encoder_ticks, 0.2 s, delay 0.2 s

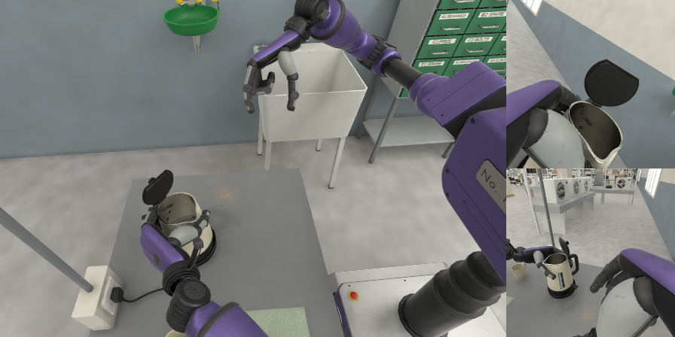R joints 48 81 -7 115 102 -75 43, 651 -494 385, 0 56 -83, 100 0 0, 72, tips 27 14 218, 26 150 220, 11 76 130, -17 70 116, -37 69 104. L joints 83 8 -77 55 124 -29 20, 960 -233 180, -29 -88 -37, -95 31 0, 105, tips 24 -11 217, 36 -138 219, 7 -148 219, -22 -154 213, -49 -155 191. Torso joints 303. Camera 766 302 938, -4 -68 -73, -100 8 -2
2592,2970,1974,3354,3214,1198,2537,72,27,14,218,26,150,220,11,76,130,-17,70,116,-37,69,104,2995,2138,1174,2670,3460,1716,2272,105,24,-11,217,36,-138,219,7,-148,219,-22,-154,213,-49,-155,191,303

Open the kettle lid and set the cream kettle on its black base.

2597,2969,1973,3354,3214,1195,2539,73,27,15,218,26,150,220,10,76,129,-18,71,116,-37,69,104,2991,2138,1172,2674,3444,1723,2262,90,28,-45,216,36,-119,217,7,-139,218,-22,-149,213,-49,-152,192,302
